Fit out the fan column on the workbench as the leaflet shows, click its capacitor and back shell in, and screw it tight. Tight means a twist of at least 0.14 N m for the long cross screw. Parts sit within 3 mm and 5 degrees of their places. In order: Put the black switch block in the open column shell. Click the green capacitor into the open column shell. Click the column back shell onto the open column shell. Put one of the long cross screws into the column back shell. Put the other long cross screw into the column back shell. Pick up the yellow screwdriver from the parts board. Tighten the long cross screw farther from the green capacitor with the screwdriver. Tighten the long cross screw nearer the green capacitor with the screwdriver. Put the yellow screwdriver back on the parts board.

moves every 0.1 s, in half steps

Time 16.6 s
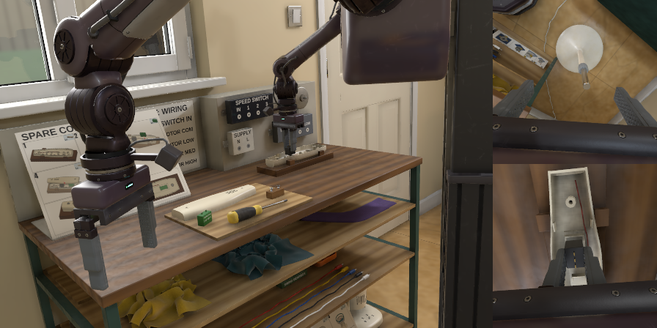C515 R533590633500600501436500577023e587477605 L453567390500600500466500406110e511462359

R500504500
R500506500
R502508500502500500500
R502508500
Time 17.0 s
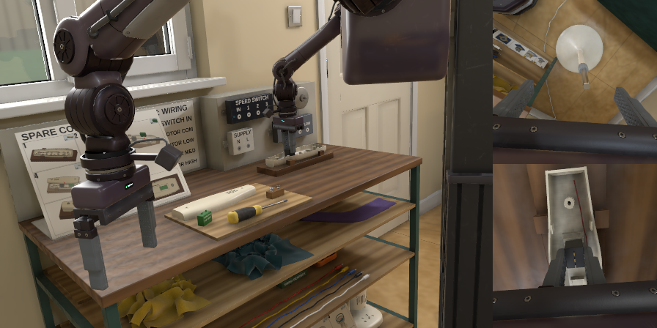C515 R533592633501600501436499577023e586478605 L453567390500600500466500406110e511462359

R502506498
R502506500
R502508500
R502508500
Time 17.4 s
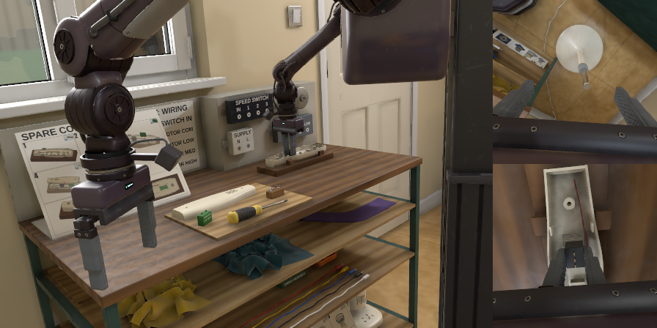C515 R533594633501600501436499577023e585478605 L453567390500600500466500406110e511462359

R502506498
R502498500
hold
hold
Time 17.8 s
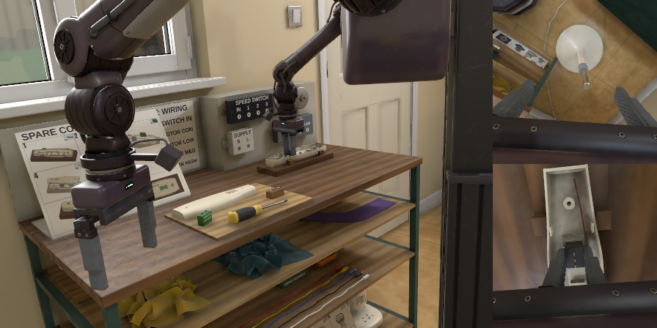C515 R533594633501600501436499577023e585479604 L453567390500600500466500406110e511462359

hold
hold
hold
R502498498500500500511
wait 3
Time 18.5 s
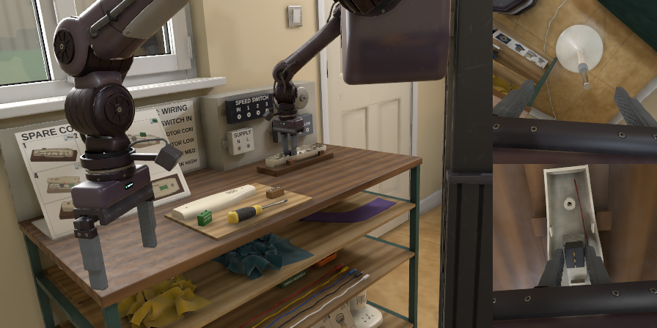C515 R533594633501600501436500577034e585479604 L453567390500600500466500406110e511462359

hold
hold
hold
R502486500
R502470500500500500508
